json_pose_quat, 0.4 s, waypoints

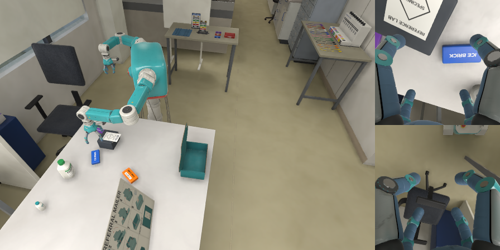R 347 -270 1082, -1 -1 -100, 70 71 -2, 67, tips 0 -40 123, 40 0 123, 0 40 123, -40 0 123. L 421 474 1024, 0 0 -100, -77 64 0, 112, tips 0 63 123, 63 0 124, 0 -62 123, -62 0 123. Base. Camera 10 1515 2097, -15 -69 -71, -98 20 2
{"right": {"position": [0.347, -0.270, 1.082], "rotation": [0.005, -0.381, -0.924, 0.007], "gripper": 0.067, "thumb": [0.000, -0.040, 0.123], "index": [0.040, 0.000, 0.123], "middle": [0.000, 0.040, 0.123], "ring": [-0.040, 0.000, 0.123]}, "left": {"position": [0.421, 0.474, 1.024], "rotation": [0.001, 0.422, -0.907, 0.001], "gripper": 0.112, "thumb": [0.000, 0.063, 0.123], "index": [0.063, 0.000, 0.124], "middle": [0.000, -0.062, 0.123], "ring": [-0.062, 0.000, 0.123]}, "base": [0.000, 0.000, 0.000]}

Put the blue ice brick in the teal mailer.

{"right": {"position": [0.347, -0.270, 1.081], "middle": [0.000, 0.041, 0.124], "ring": [-0.039, 0.000, 0.123]}, "left": {"position": [0.449, 0.546, 0.961], "rotation": [0.000, 0.437, -0.900, 0.000], "index": [0.063, 0.000, 0.123], "middle": [0.000, -0.063, 0.123], "ring": [-0.063, 0.000, 0.123]}, "base": [0.000, 0.000, 0.001]}
